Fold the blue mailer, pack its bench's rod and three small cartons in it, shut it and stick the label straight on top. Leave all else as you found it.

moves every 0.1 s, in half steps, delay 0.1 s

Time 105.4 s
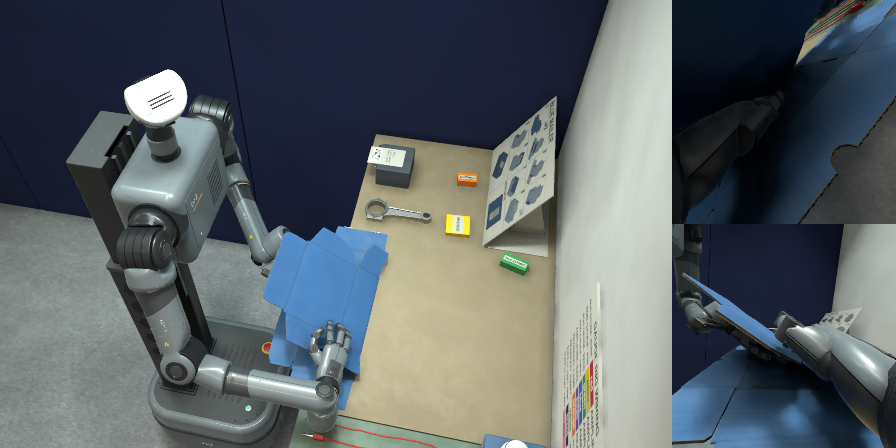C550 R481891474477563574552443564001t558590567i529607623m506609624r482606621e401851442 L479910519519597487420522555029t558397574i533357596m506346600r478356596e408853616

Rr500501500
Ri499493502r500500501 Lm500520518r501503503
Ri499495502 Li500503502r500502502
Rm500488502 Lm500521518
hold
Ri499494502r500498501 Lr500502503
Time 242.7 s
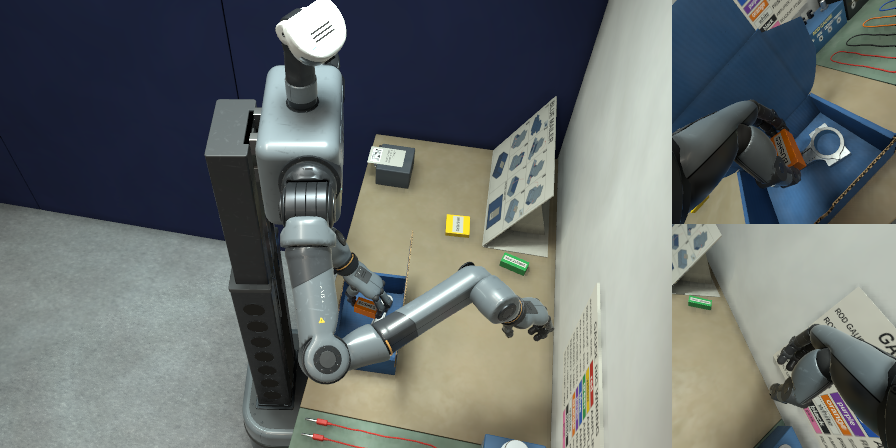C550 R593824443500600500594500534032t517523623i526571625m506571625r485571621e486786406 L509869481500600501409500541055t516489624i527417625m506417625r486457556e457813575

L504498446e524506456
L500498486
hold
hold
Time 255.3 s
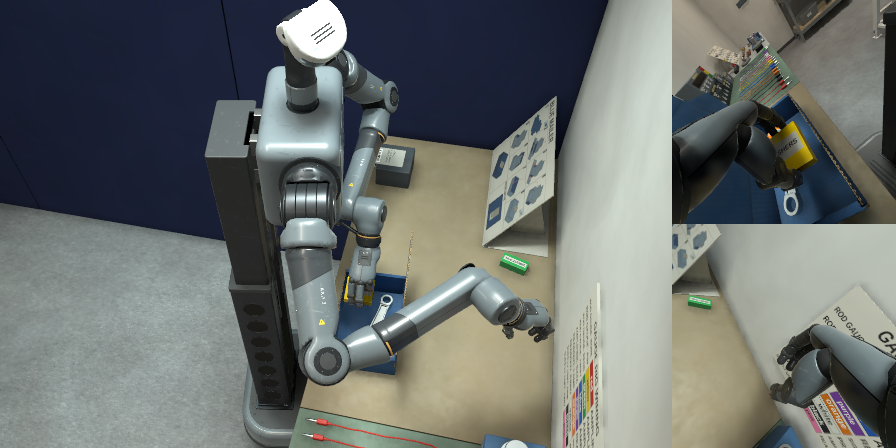C550 R593824443500600500594500534032t517523623i526571625m506571625r485571621e486786406 L505869503500600501518499598067t517493624i528410625m506410625r487458557e523797611

hold
L500498500
hold
L502498496
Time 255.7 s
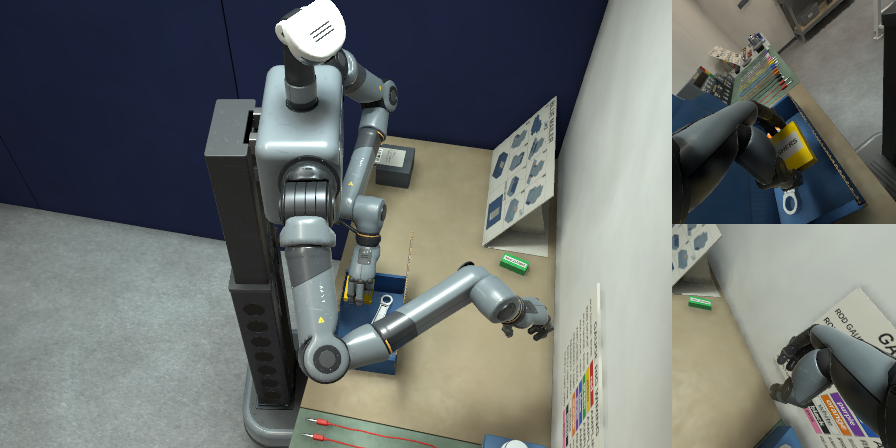C550 R593824443500600500594500534032t517523623i526571625m506571625r485571621e486786406 L505869503500600500518500598067t517493624i528410625m506410625r487458557e523797612

hold
hold
hold
L500530506
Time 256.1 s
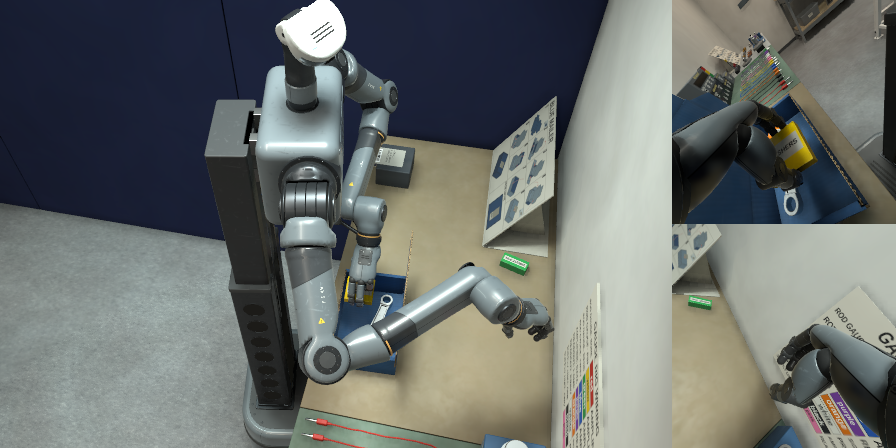C550 R593824443500600500594500534032t517523623i526571625m506571625r485571621e486786406 L505869503500600500518500598067t517493624i528410625m506410625r487458557e523797611

L500564508500502500500
L500582506
L500582502
L500576500
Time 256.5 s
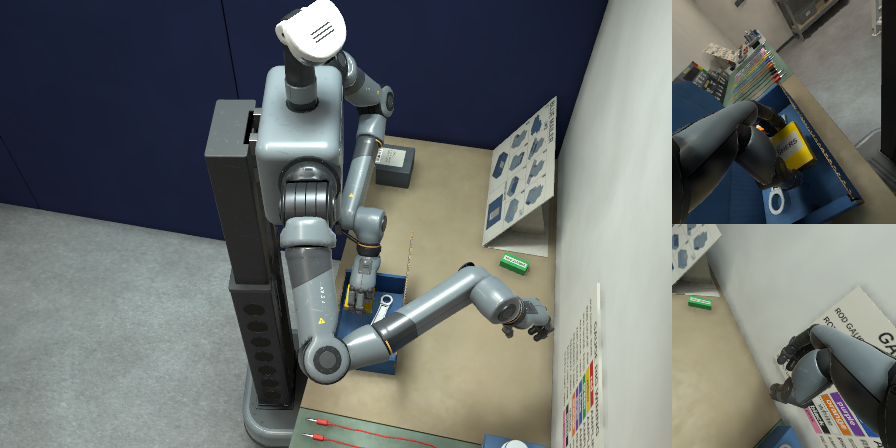C550 R593824443500600500594500534032t517523623i526571625m506571625r485571621e486786406 L505883504499600500519500598067t517493624i528410625m506410625r487458557e520800610

L500566502
L500546502
L500526500
L500510500
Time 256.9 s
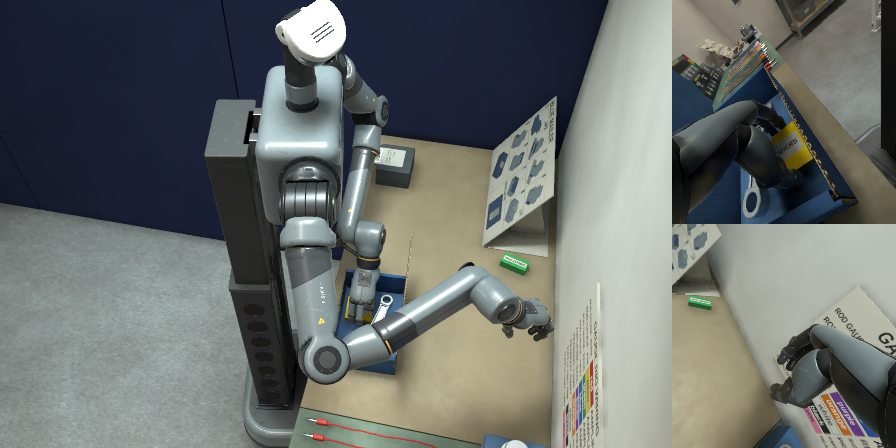C550 R593824443500600500594500534032t517523623i526571625m506571625r485571621e486786406 L505895504499600500519500598067t517493624i528410625m506410625r487458557e517804605

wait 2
L500502500t500492500i500504501m500504500
Lt500501500i500501500m500501500
Li500499500m500499500
Lt500501500i500498500m500498500
Lt500501500i500497500m500497500
Lt500502500i500497500m500497500
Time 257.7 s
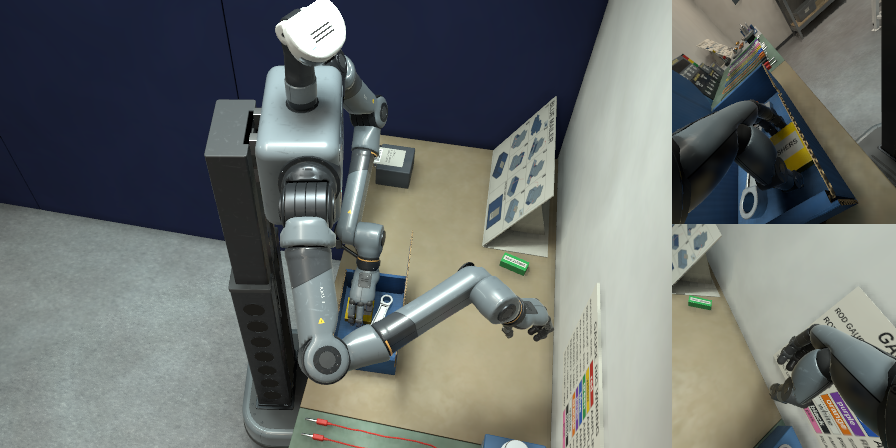C550 R593824443500600500594500534032t517523623i526571625m506571625r485571621e486786406 L505896504500600500519500598072t517496623i528407625m506407625r487458557e516805605

Lt500508500i500495500m500493500r500501504
Lt500507500i500498500m500493500r500501505
Li500499500m500493500r500501505
Lr500501506
L500490500r500501505
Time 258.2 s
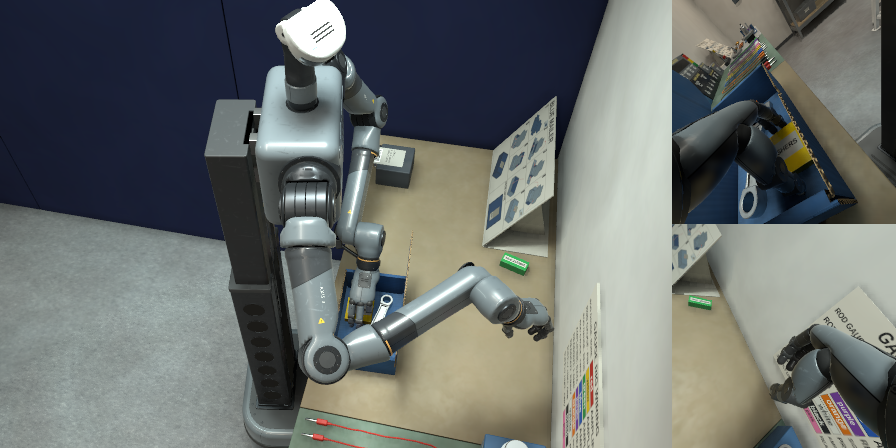C550 R593824443500600500594500534032t517523623i526571625m506571625r485571621e486786406 L505896504500600500519500598084t517503623i528404625m506400625r487459562e516805605

L500474500
L502454500m500503500r500500502
L500436500m500505500
L498442500
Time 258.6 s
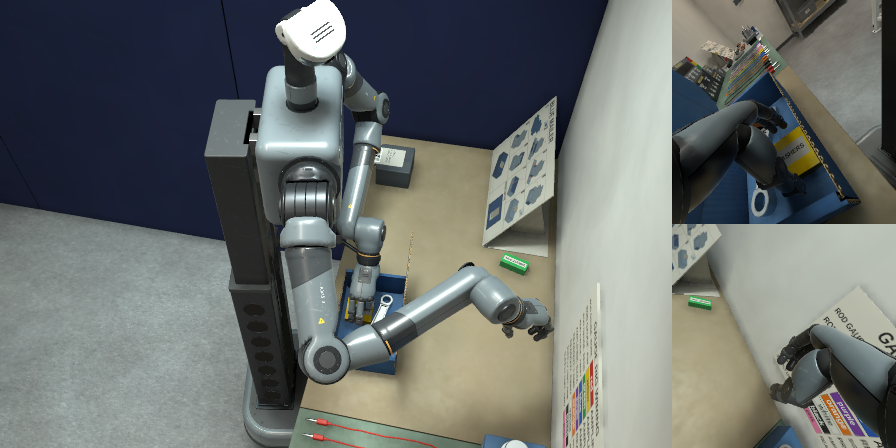C550 R593824443500600500594500534032t517523623i526571625m506571625r485571621e486786406 L505889504500600500519500598084t517503623i528404625m506400625r487460566e517803607

L500470502
hold
hold
hold
hold
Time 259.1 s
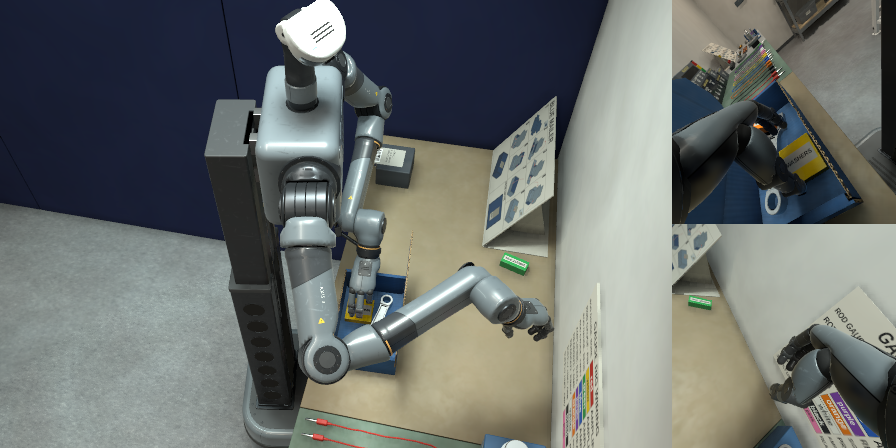C550 R593824443500600500594500534032t517523623i526571625m506571625r485571621e486786406 L505883504500600500519500598083t517503623i528404625m506404625r487460567e519801609

hold
L498502502
hold
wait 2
L502456506t500505500i501495500m500494500
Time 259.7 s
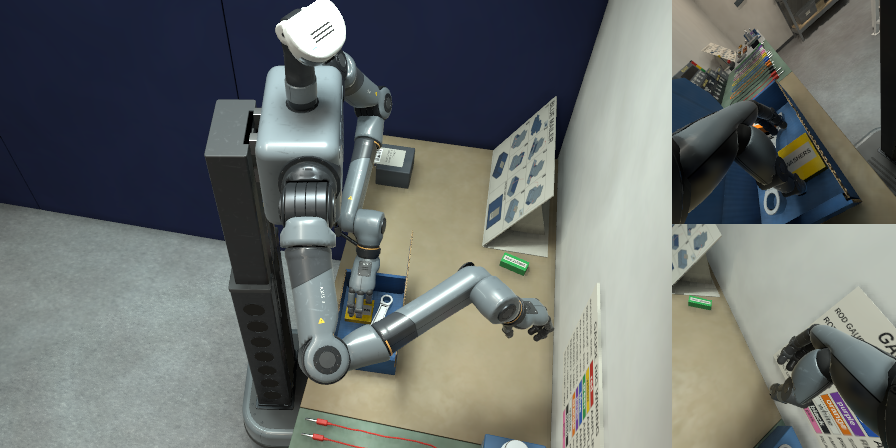C550 R593824443500600500594500534032t517523623i526571625m506571625r485571621e486786406 L505883504500600500519500598083t517503623i528404625m506404625r487460567e519801609

L506418518500498498500t500507499i501493500m500492500
L518428548500492498500
L528460582502486498500i500497500
L533478598502482496500
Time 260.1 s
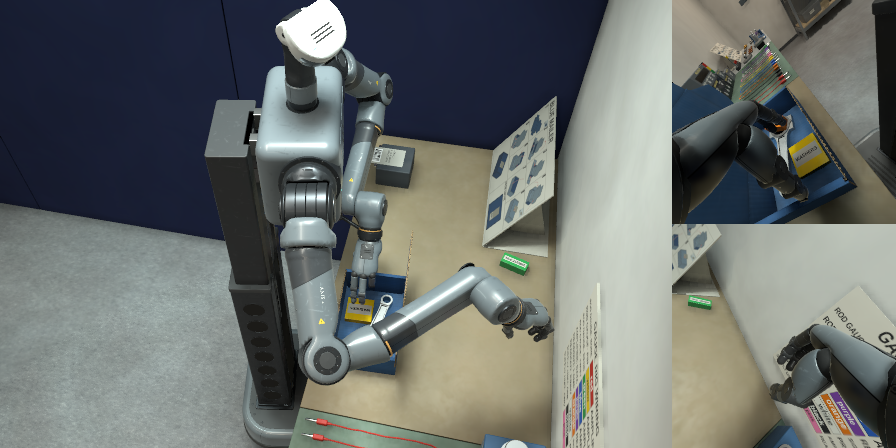C550 R593824443500600500594500534032t517523623i526571625m506571625r485571621e486786406 L508871511501600500515500599096t516509623i529397624m506396625r487460567e520795617

L535482602502482496500e466430582
L535484602502484496500
L537484600502482496500
L537486598502478496500
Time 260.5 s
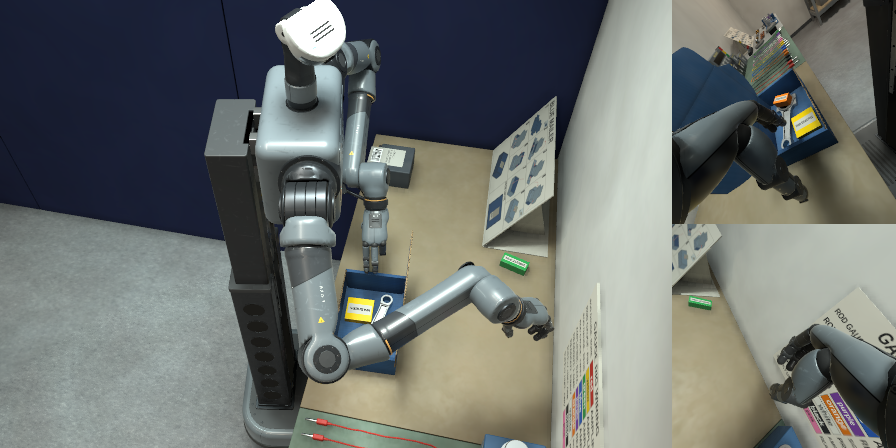C550 R593824443500600500594500534032t517523623i526571625m506571625r485571621e486786406 L515866533503600502502498600096t516510622i529398625m506396625r487460567e513781634

L539486594502474494500
L540488580502470494500
L540492560504466494500
L538496538504464492500
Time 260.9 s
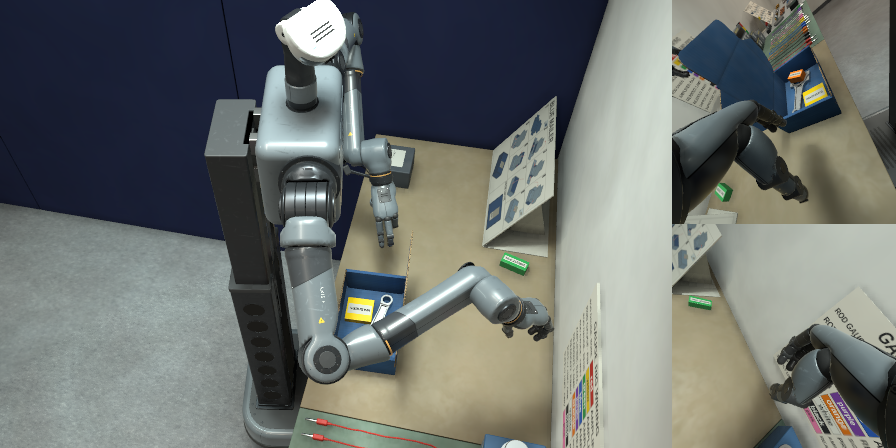C550 R593824443500600500594500534032t517523623i526571625m506571625r485571621e486786406 L524864552506600504481497598096t516510622i529398625m506396625r487460567e501767645

L534498522504464492500
L534500512504462492500
L538502506504462492500
L548506502504464492500
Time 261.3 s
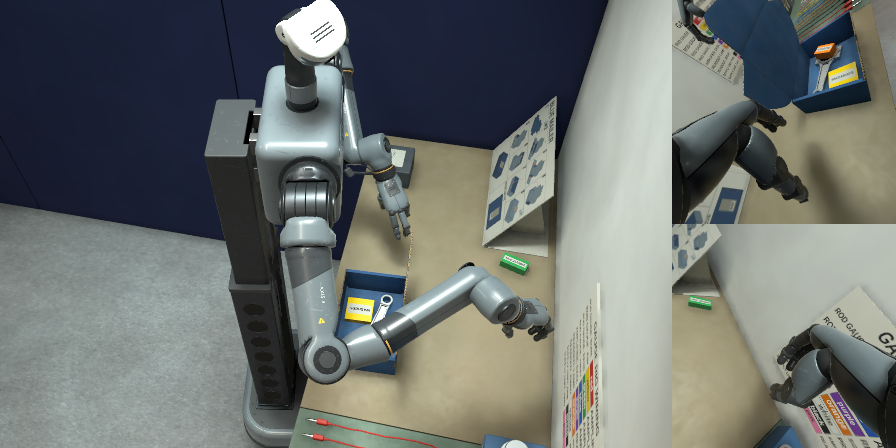C550 R593824443500600500594500534032t517523623i526571625m506571625r485571621e486786406 L532863556510599509455496589096t516510622i529398625m506396625r487460567e491768646

L560508496504464492500e498548480
L580512490502468492500e518554472
L596514485502472494500e532558466
L604518479502480496500e546556462
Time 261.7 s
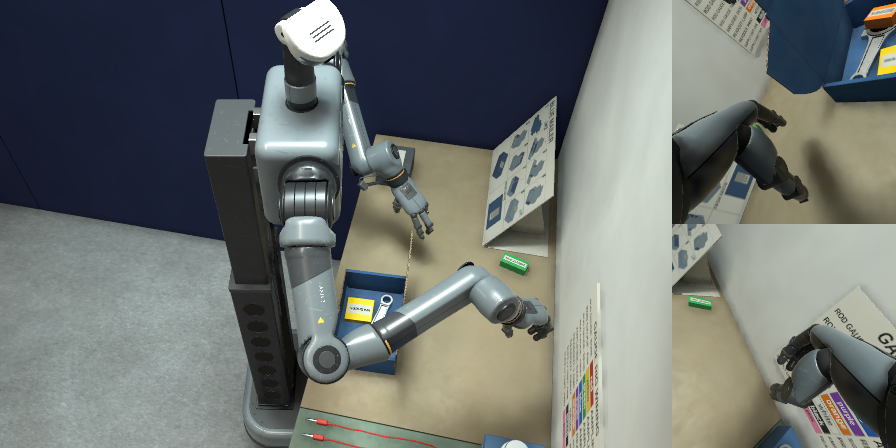C550 R593824443500600500594500534032t517523623i526571625m506571625r485571621e486786406 L546866556512598514434497575096t516510622i529398625m506396625r487460567e490778642

L604518477502486496500e556548458
L604520477502488496500e558540456
L602520477500488496500e558536452
L602518475500490496500
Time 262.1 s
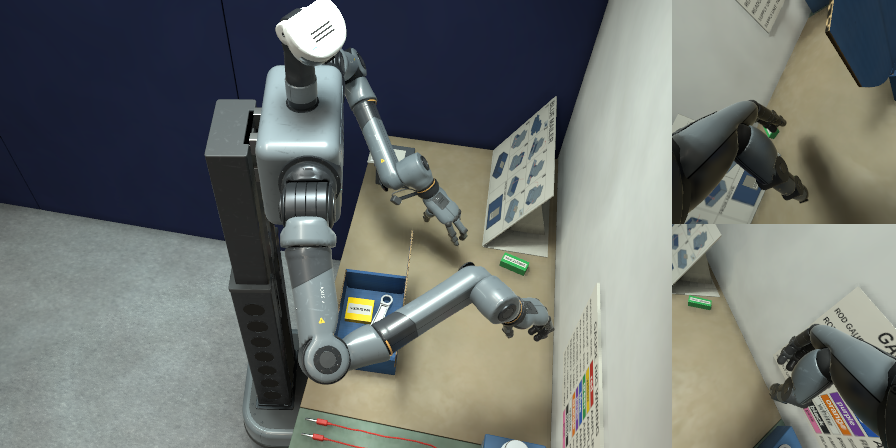C550 R593824443500600500594500534032t517523623i526571625m506571625r485571621e486786406 L569870551512598517425497567096t516510622i529398625m506396625r487460567e502789633

L602518477500490498500
L604518477500490498500
L604520477500488496500
L604520477502488496500
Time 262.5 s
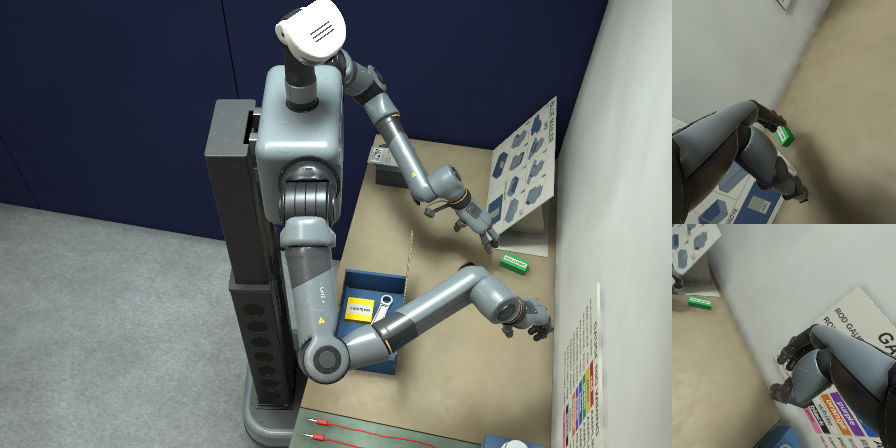C550 R593824443500600500594500534032t517523623i526571625m506571625r485571621e486786406 L591875546512598518420498561096t516510622i529398625m506396625r487460567e515795621

L602518477502490496500
L602518477500490496500e558504424
L596518479500490496500
L560510486
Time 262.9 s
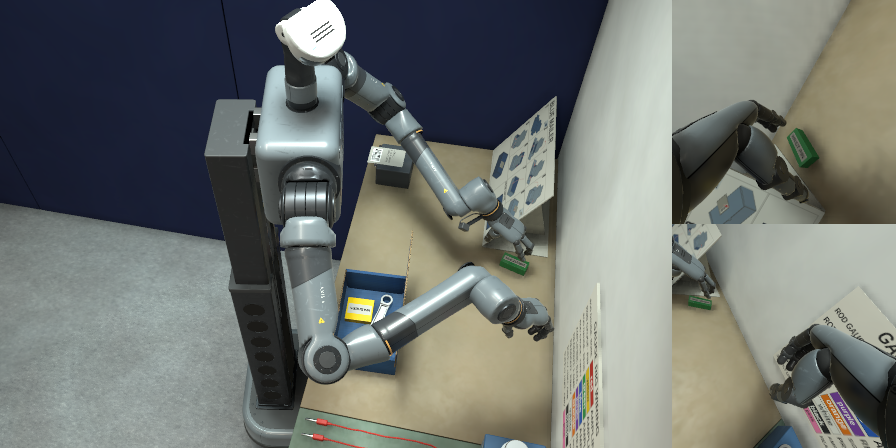C550 R593824443500600500594500534032t517523623i526571625m506571625r485571621e486786406 L614879541512597520416499554096t516510622i529398625m506396625r487460567e527798605

L520502494500498498500
hold
hold
hold
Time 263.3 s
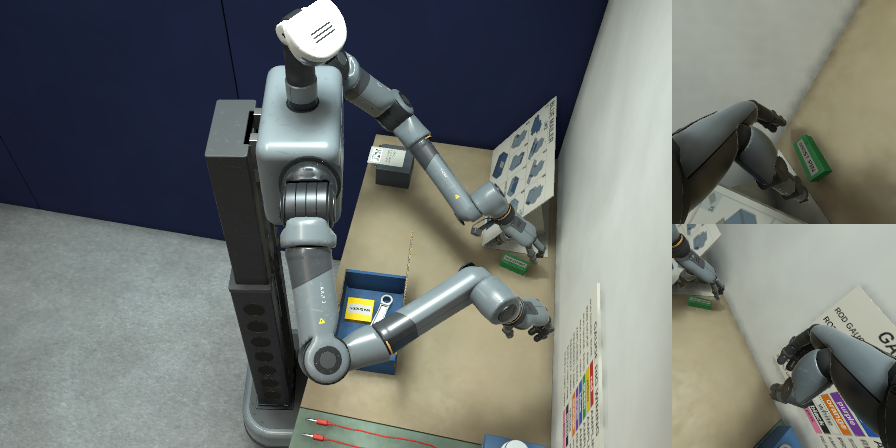C550 R593824443500600500594500534032t517523623i526571625m506571625r485571621e486786406 L619880540512597521415500552096t516510622i529398625m506396625r487460567e531798598

hold
L502532500
L502560498
L500566498
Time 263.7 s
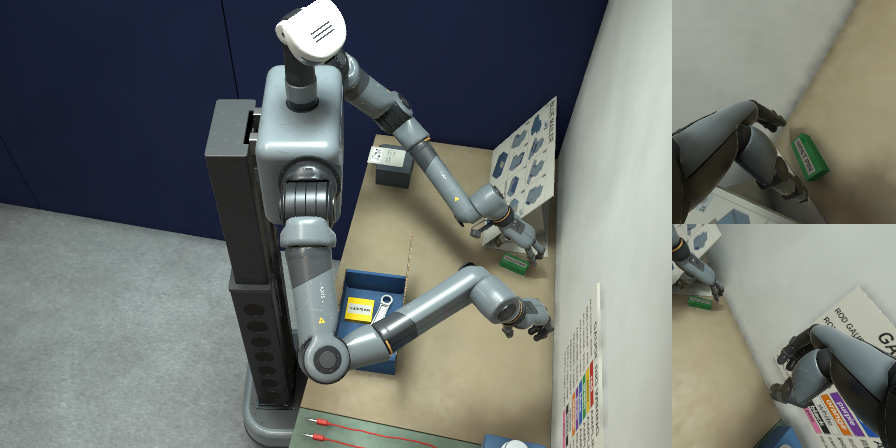C550 R593824443500600500594500534032t517523623i526571625m506571625r485571621e486786406 L619884540512597521415500552096t516510622i529398625m506396625r487460567e531799597

L500554500
L500542502
L500528500
L500514500
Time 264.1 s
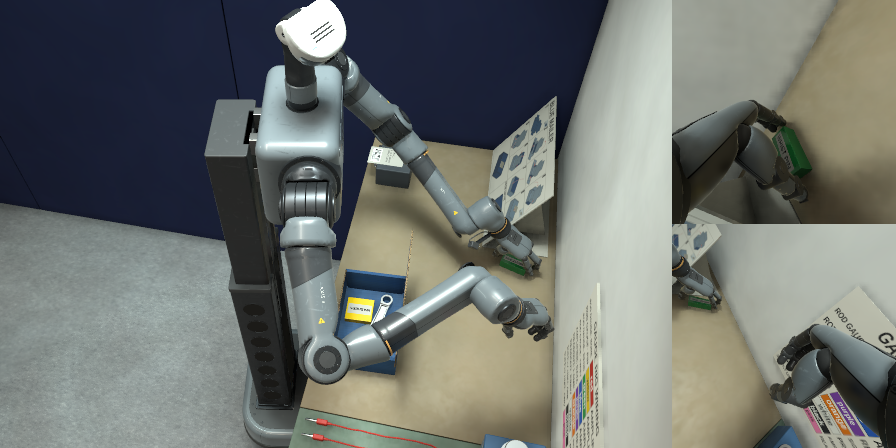C550 R593824443500600500594500534032t517523623i526571625m506571625r485571621e486786406 L619895540513597521415500552096t516510622i529398625m506396625r487460567e530802587

hold
hold
hold
Lt500493501i500501500m500503500
Lt500487501i499507500m500508500
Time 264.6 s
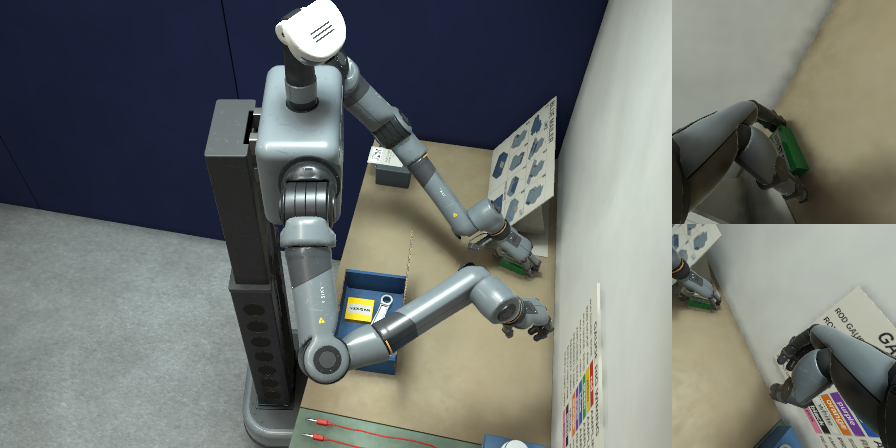C550 R593824443500600500594500534032t517523623i526571625m506571625r485571621e486786406 L619896540513597521415500552096t516510622i529398625m506396625r487460567e530802585

Lt500485501i499510500m500512500
Lt500488500i500497499m500512500
Lt500498500i501492499m500512500
Lt500495500i500500499m500501500r500500499
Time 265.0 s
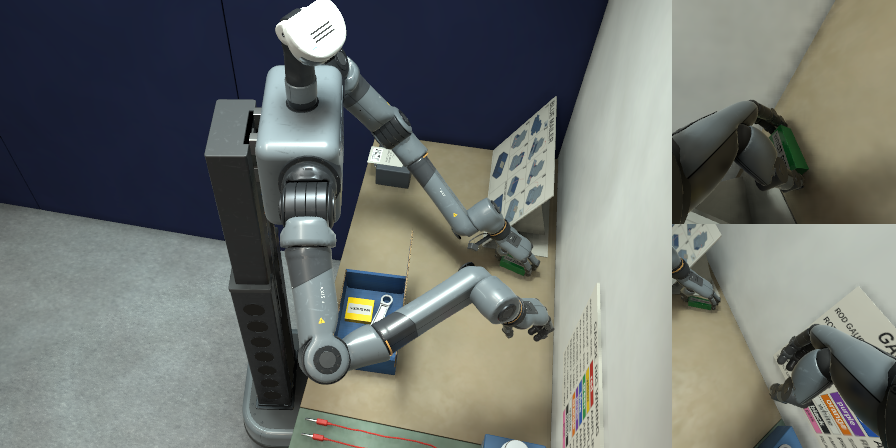C550 R593824443500600500594500534032t517523623i526571625m506571625r485571621e486786406 L619896540513597521415500552075t517496624i528402625m506407625r487460567e530802585

Lt501488501i499509501m500503500r500500497
Lt501480500i499512501m500503500
L500496500t500484500m500507500r500500497
L500486500t500485499i500507500m500509499r500500497
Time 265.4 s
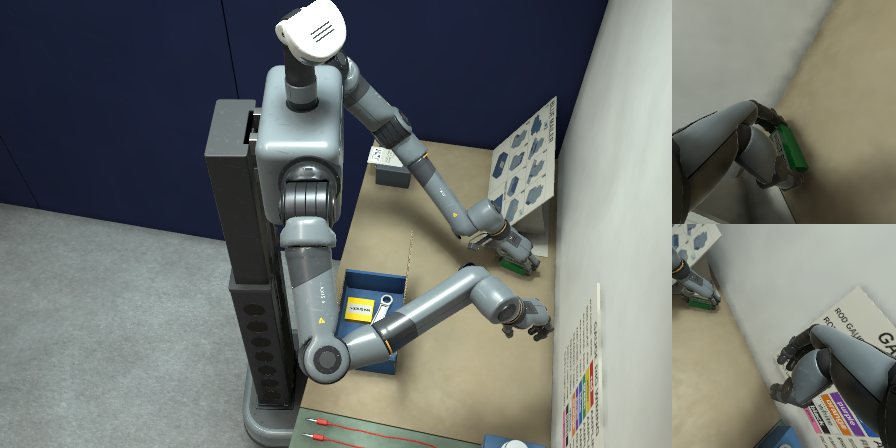C550 R593824443500600500594500534032t517523623i526571625m506571625r485571621e486786406 L619896540513597521415500552072t517494624i528405625m506406625r487460564e530802585

L498468500500502500500r500500497
L490436504r500500497e504482566
L474414506500504500500r500500497
L440428516500508500500
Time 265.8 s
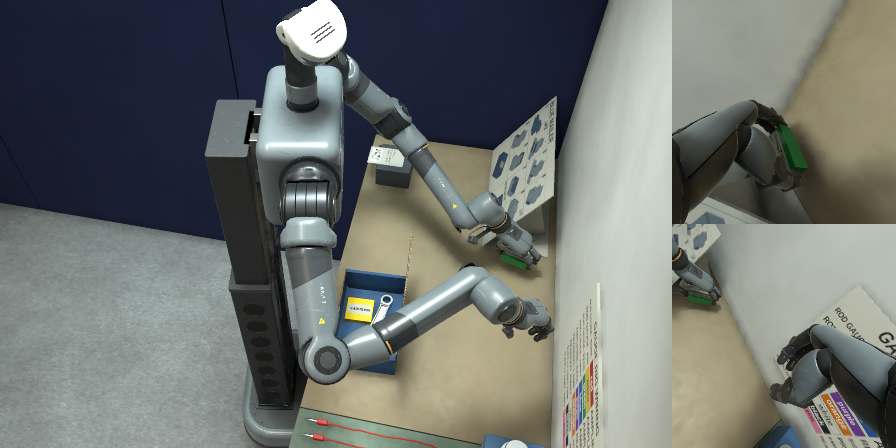C550 R593824443500600500594500534032t517523623i526571625m506571625r485571621e486786406 L618886540513597521415500553071t516494624i528406625m506406624r487460561e530801593

L408458523500512502500r500499497
L392476527500516502500
L390482527500516500500e442484582
L390484527500516500500i500506501r500499499
